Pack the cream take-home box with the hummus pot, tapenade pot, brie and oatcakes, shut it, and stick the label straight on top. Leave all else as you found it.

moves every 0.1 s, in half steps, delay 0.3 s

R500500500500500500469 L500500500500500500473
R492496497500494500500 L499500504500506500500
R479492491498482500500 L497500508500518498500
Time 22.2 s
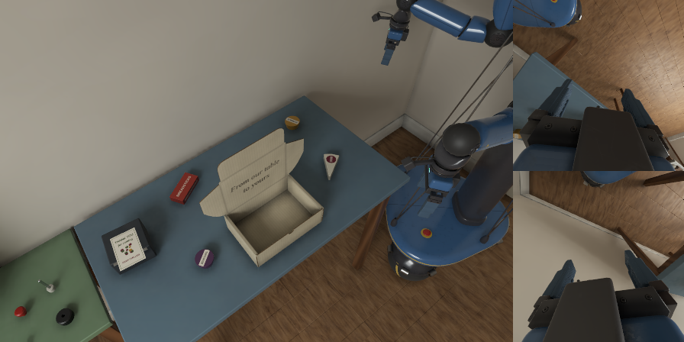C552 R618728568488599500468496405094e693681527 L603718389490599495474492404094e674682432

R468490485498472500500 L492502513498528498500
R464488482498466500500 L489502519498534498500
R464488482498464500500 L490502523498536498500
R468488483498462500500 L490500525498536498500
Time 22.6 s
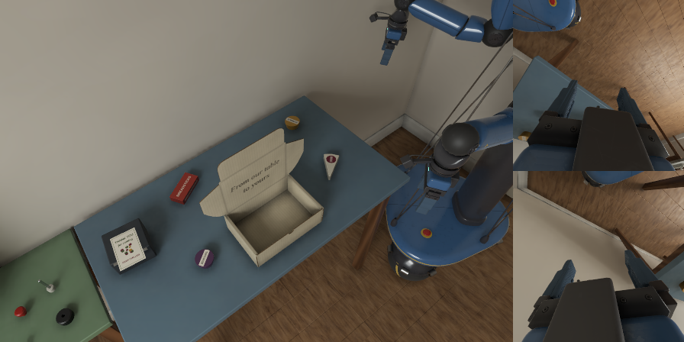C552 R615727566489599498476495403087e691681528 L602718390490599495465492407069e674682432

R470488485500462500500 L490498527496536497500
R472488486500464500500 L488496528496536497500
R474490486500464500500 L487496530496536497500
R474490484502462500500 L487496530496536497500
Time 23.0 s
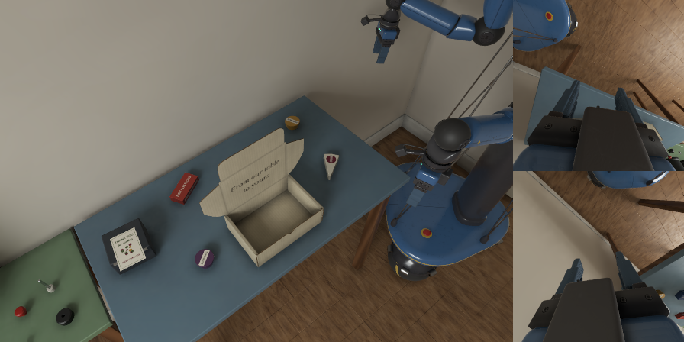C552 R608724562490599494504495400063e685682532 L600718395491600496441491420067e674682431

R474490486502462500500 L489494531496536497500
R476490486502464500500 L489494531494536499500
R478492486504464501500 L489494531494536499500
R478492486504464501500 L490492529494536499500
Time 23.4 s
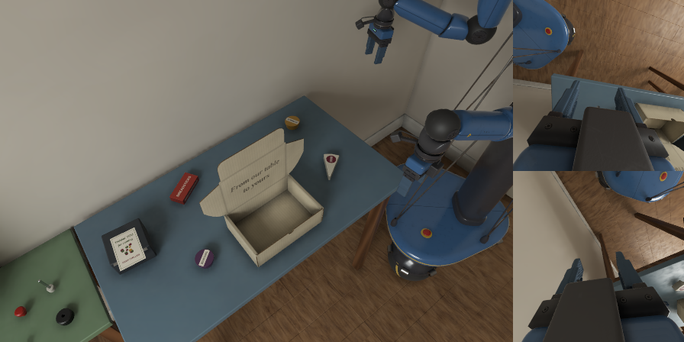C552 R602722559492599493532496406063e680682535 L597717402492600495421491440067e673682430

R478490486504464501500 L490490529494536499500
R476490486506464501500 L491490529494536497500
R476490486506464499500 L492490527494536497500
R476490486506464499500 L490490525494536499500
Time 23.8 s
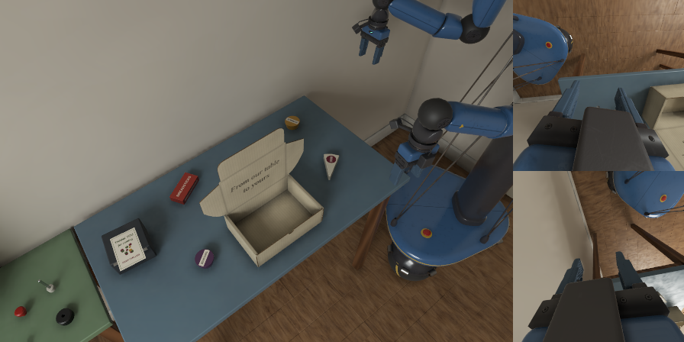C552 R597720556494600494557498418063e675682536 L594716408491599492407489465067e673682429

R476490486506462501500 L490490523494536499500
R476490488506462501500 L492488523494536499500
R476490486506464501500 L494488523494536499500
R476490486506464499500 L494490523494536499500
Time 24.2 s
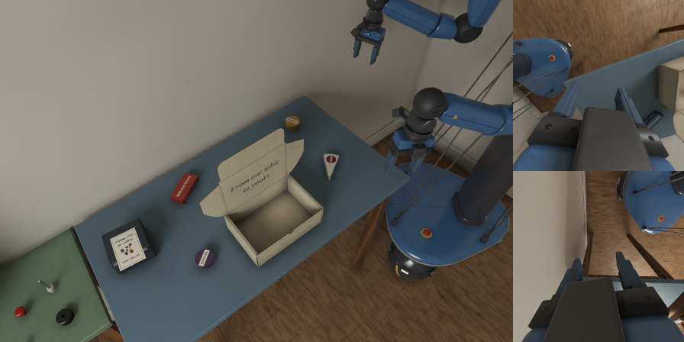C552 R591718552495600497578502437063e670682537 L592713414490599490401490492067e672682428

R474488486508464499500 L492490523494536499500
R474490486508464501500 L490488523494536499500
R474490486508464501500 L490488523494536499500
R474490486508464499500 L490490525494536499500
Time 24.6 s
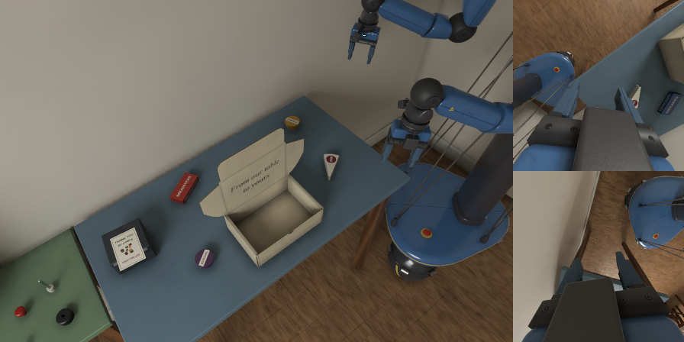C552 R586716549496600501592504462063e665681537 L590711419488599488403491520067e672682428

R472488486508464499500 L490490527496536501500
R472488486508464499500 L488488528496536501500
R472488486506464501500 L487490530494536499500
R470488485506464501500 L485490534494536499500
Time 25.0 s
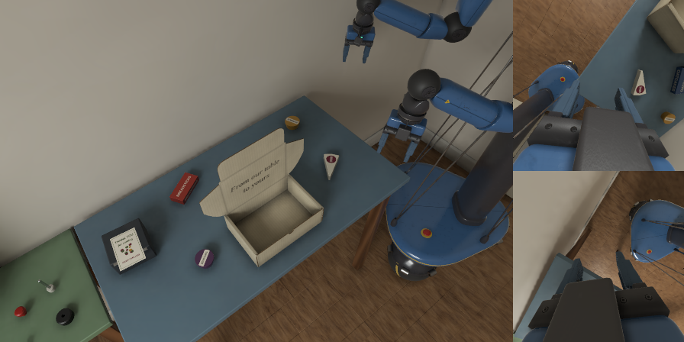C552 R580713546494600506599506490063e660680536 L588709425485598487412493547067e670682427

R470490485508464499500 L482492536496536501500
R470488483508464499500 L480492539498536502500
R468488483508464499500 L480494537498532500500
R466488483506464499500 L485496532498526500500
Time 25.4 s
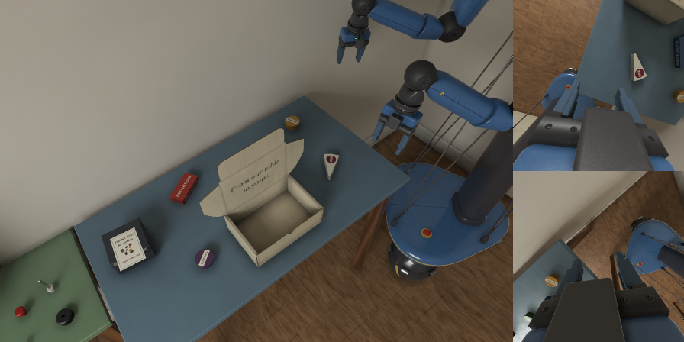C552 R573711543492599510598506518063e654679535 L585706432481597487428495570067e668682428

R464486482506464499500 L490498523498516502500
R462484482506464499500 L495498509
R463484480507468497500 L500498500500502500500
R465486480507474495500
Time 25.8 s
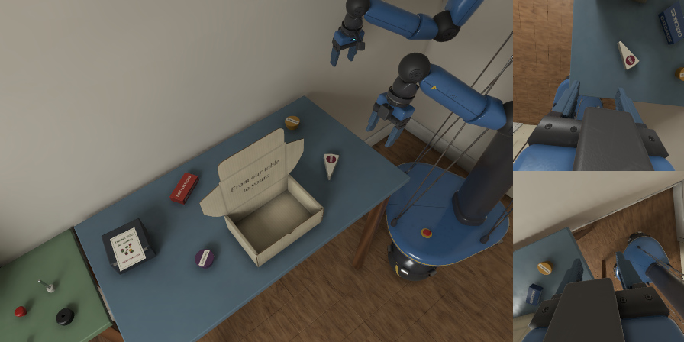C552 R566709539490599513590503544063e649677534 L581705439479597490446497584067e664682428

R476490486505484497500 L500500500
R491496495
hold
hold
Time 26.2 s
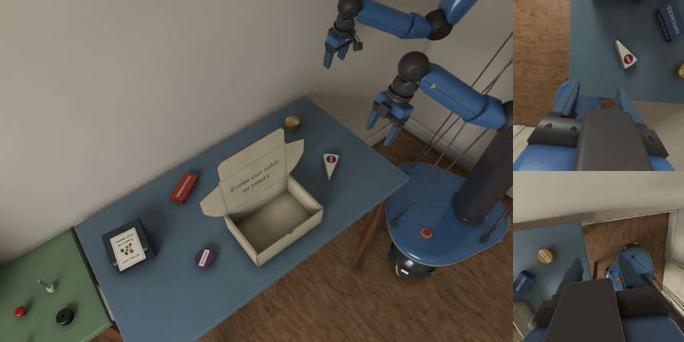C552 R558705534489598516577498563063e641673532 L580705440478597490447497585067e663682428

hold
R500498500
B502498504
B506493515
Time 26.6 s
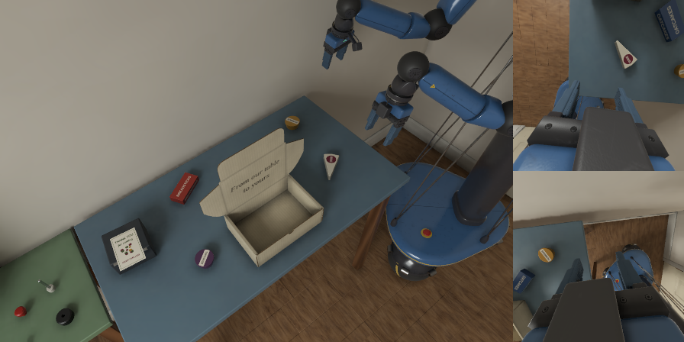C552 R558705534489598516577498564063e640673531 L580705440478597490447497585067e663682429

B513486530
B519480544
B525475555
B529471564
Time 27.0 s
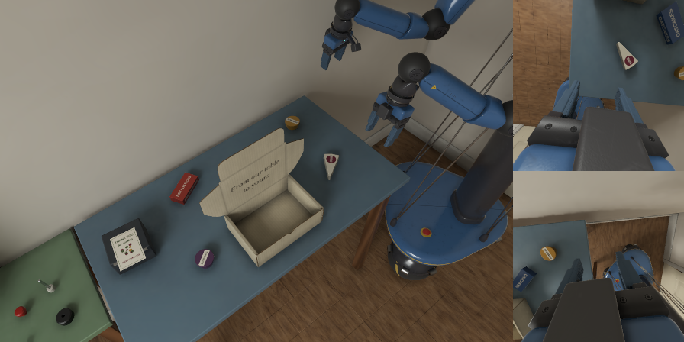C552 R555705531489598515575498566063e638673532 L580705438478597489444497583067e663682429

B531469569
B531469571
B531470570
B528472565
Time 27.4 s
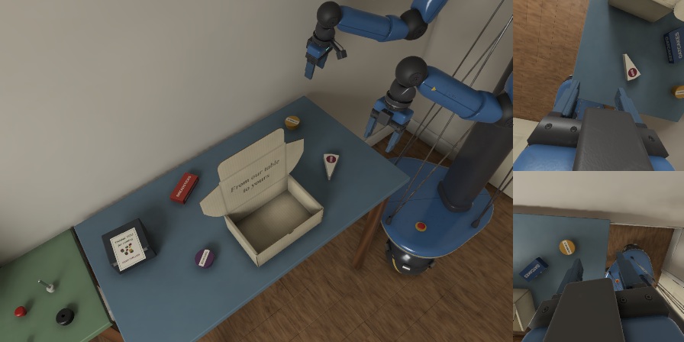C552 R537705519486598513562498579063e621673533 L579705432481597486431497572067e662682436

B524476557
B520480546
B514485533
B507492518
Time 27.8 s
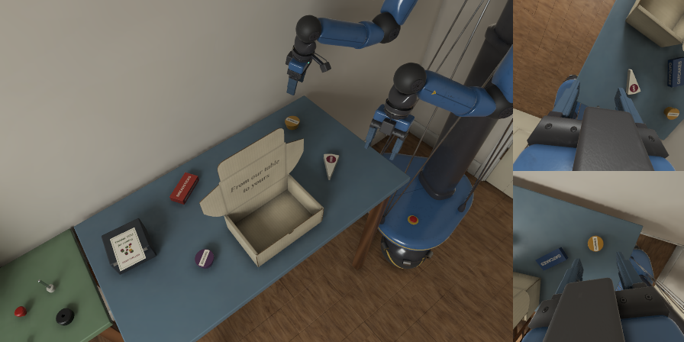C552 R520705501484598510544498590063e599673531 L579705423484597482417497556067e660682446

hold
hold
hold
hold
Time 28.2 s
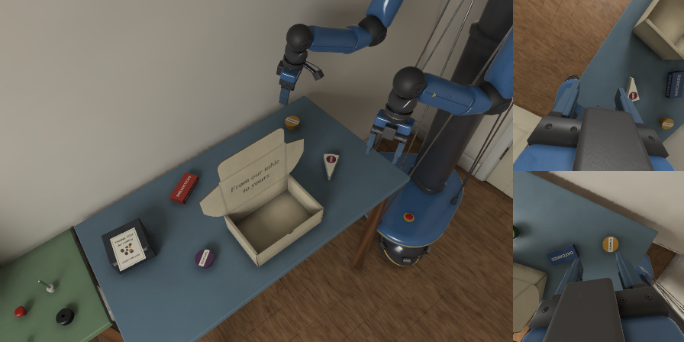C552 R514706492484598509537498593063e588673529 L579706420486597481413497549067e658682450

hold
hold
R498504500 L498502500 B500500500
R502510500e500512500 L502512500e500512500
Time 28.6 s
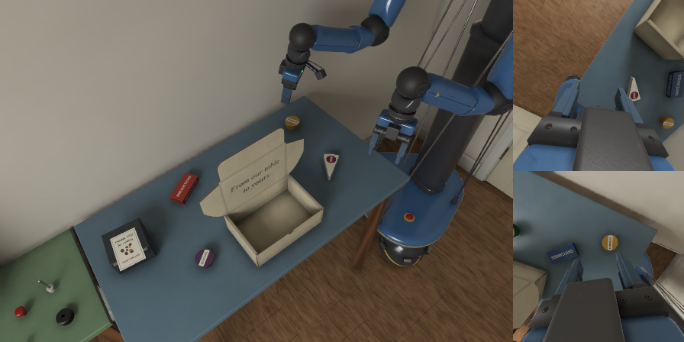C552 R515705491483598509537498593063e588673528 L580705419485597481413497549067e658682449

R504524499e500528500 L504526501e500528500
R502538500e500540500 L502538500e500540500
R498550500e502542500 L498548500e502542500
R498552502e502542502 L498552500e504542501
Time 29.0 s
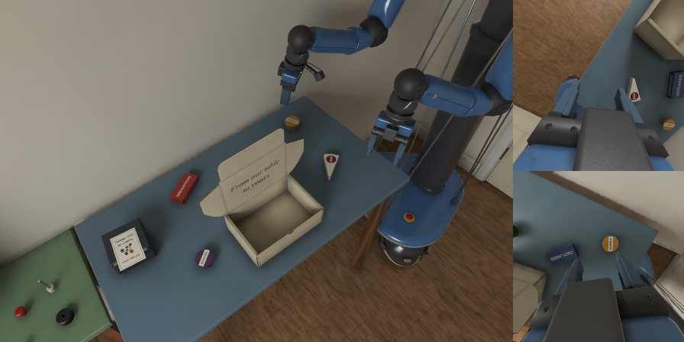C552 R515707492483598509537498593063e588674528 L580708420486597481413497549067e658683450

R500544500e502542500 L500544500e502540500
R500538500e500540500 L500538500e500540500
R502536500e500540500 L500536500e498540500
R502538500e500540500 L500538500e500540500
